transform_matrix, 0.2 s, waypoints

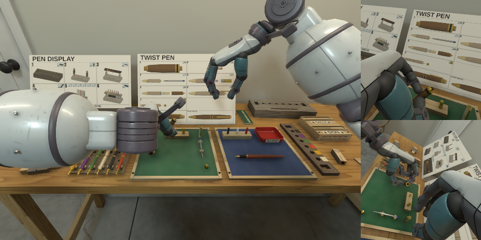R 779 -133 199, 0 0 -100, 25 97 0, 24, tips 21 36 153, 34 80 155, 9 80 154. L 758 40 82, 48 -44 -76, -80 -57 -18, 1, tips 24 -41 133, 27 -71 135, 8 -56 79. Base. Head 0 32. Camera 268 0 420, 84 0 -53, 0 -100 0
right matrix: -0.967 0.254 -0.004 0.779 0.254 0.967 -0.003 -0.133 0.003 -0.004 -1.000 0.199; gripper: 0.024; thumb: 0.021 0.036 0.153; index: 0.034 0.080 0.155; middle: 0.009 0.080 0.154
left matrix: 0.356 -0.804 0.477 0.758 -0.697 -0.568 -0.438 0.040 0.622 -0.177 -0.762 0.082; gripper: 0.001; thumb: 0.024 -0.041 0.133; index: 0.027 -0.071 0.135; middle: 0.008 -0.056 0.079
base: 0.000 0.000 0.000
head: 0.003 0.564

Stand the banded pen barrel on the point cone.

right matrix: -0.967 0.254 -0.005 0.779 0.254 0.967 -0.003 -0.133 0.004 -0.005 -1.000 0.198; gripper: 0.025; thumb: 0.021 0.035 0.153; index: 0.033 0.081 0.154
left matrix: 0.309 -0.820 0.482 0.783 -0.494 -0.571 -0.655 0.038 0.813 -0.036 -0.582 0.086; gripper: 0.000; thumb: 0.025 -0.046 0.131; index: 0.028 -0.066 0.133
head: 0.003 0.565
